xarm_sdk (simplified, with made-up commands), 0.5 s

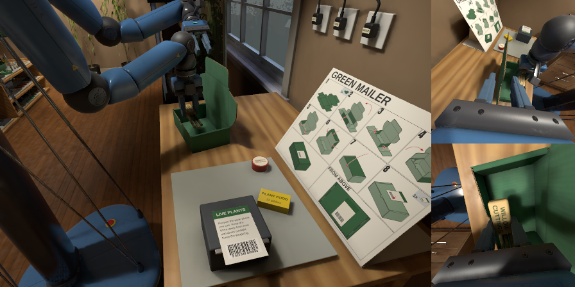R 473 -62 863, 0 -1 -100, 99 -14 0, 35. L 598 50 1033, -11 -81 -57, -99 12 2, 34. Base. Camera 180 -774 1239, 40 72 -56, 86 -50 -3
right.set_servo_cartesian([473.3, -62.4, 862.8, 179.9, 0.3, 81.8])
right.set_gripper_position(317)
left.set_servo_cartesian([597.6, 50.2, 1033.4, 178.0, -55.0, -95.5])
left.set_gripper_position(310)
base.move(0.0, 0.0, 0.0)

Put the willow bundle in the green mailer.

right.set_servo_cartesian([487.2, -35.7, 859.7, 179.6, 0.0, 82.6])
right.set_gripper_position(228)
left.set_servo_cartesian([597.5, 50.1, 1033.6, 178.0, -55.0, -95.5])
base.move(0.0, 0.1, 0.0)
